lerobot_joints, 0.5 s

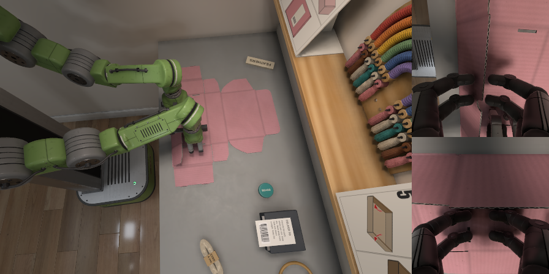R joints -13 13 43 40 40 -118 -37, 571 -82 0, 1 0 -100, 0 100 0, 24, tips 19 -20 131, 18 20 130, -18 21 131, -18 -21 131. L joints -20 3 49 52 49 -133 -111, 522 41 36, 0 0 -100, 100 1 0, 18, tips 18 18 129, 18 -16 128, -18 -17 128, -18 15 128. Torso joints 658. Base. Camera 595 -369 799, 3 35 -94, 99 -14 -2
{"right_j1.pos": -13.2, "right_j2.pos": 12.6, "right_j3.pos": 43.2, "right_j4.pos": 40.2, "right_j5.pos": 39.7, "right_j6.pos": -117.8, "right_j7.pos": -36.9, "right_grip.pos": 19, "right_thumb_x.pos": 18.5, "right_thumb_y.pos": -19.8, "right_thumb_z.pos": 130.6, "right_index_x.pos": 18.4, "right_index_y.pos": 20.3, "right_index_z.pos": 130.5, "right_middle_x.pos": -18.4, "right_middle_y.pos": 20.8, "right_middle_z.pos": 130.6, "right_ring_x.pos": -18.4, "right_ring_y.pos": -20.7, "right_ring_z.pos": 130.6, "left_j1.pos": -19.6, "left_j2.pos": 3.5, "left_j3.pos": 49.1, "left_j4.pos": 52.5, "left_j5.pos": 48.8, "left_j6.pos": -132.9, "left_j7.pos": -111.1, "left_grip.pos": 14, "left_thumb_x.pos": 18.4, "left_thumb_y.pos": 18.0, "left_thumb_z.pos": 128.9, "left_index_x.pos": 18.4, "left_index_y.pos": -15.7, "left_index_z.pos": 127.8, "left_middle_x.pos": -18.4, "left_middle_y.pos": -16.9, "left_middle_z.pos": 127.7, "left_ring_x.pos": -18.4, "left_ring_y.pos": 15.5, "left_ring_z.pos": 128.1, "t1.pos": 657.8, "forward.pos": 0.0, "left.pos": 0.0, "turn_left.pos": 0.0}

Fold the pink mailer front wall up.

{"right_j1.pos": -13.1, "right_j2.pos": 12.8, "right_j3.pos": 41.8, "right_j4.pos": 40.0, "right_j5.pos": 38.8, "right_j6.pos": -116.6, "right_j7.pos": -37.9, "right_grip.pos": 23, "right_thumb_x.pos": 18.5, "right_thumb_y.pos": -22.4, "right_thumb_z.pos": 132.6, "right_index_x.pos": 18.4, "right_index_y.pos": 21.7, "right_index_z.pos": 133.0, "right_middle_x.pos": -18.4, "right_middle_y.pos": 23.8, "right_middle_z.pos": 133.6, "right_ring_x.pos": -18.4, "right_ring_y.pos": -24.0, "right_ring_z.pos": 132.6, "left_j1.pos": -20.2, "left_j2.pos": -0.1, "left_j3.pos": 51.8, "left_j4.pos": 54.2, "left_j5.pos": 49.9, "left_j6.pos": -134.5, "left_j7.pos": -109.3, "left_grip.pos": 11, "left_thumb_x.pos": 18.4, "left_thumb_y.pos": 14.5, "left_thumb_z.pos": 129.0, "left_index_x.pos": 18.4, "left_index_y.pos": -13.8, "left_index_z.pos": 128.4, "left_middle_x.pos": -18.4, "left_middle_y.pos": -14.8, "left_middle_z.pos": 128.4, "left_ring_x.pos": -18.4, "left_ring_y.pos": 13.3, "left_ring_z.pos": 128.3, "t1.pos": 656.8, "forward.pos": 0.1, "left.pos": 0.0, "turn_left.pos": 0.0}
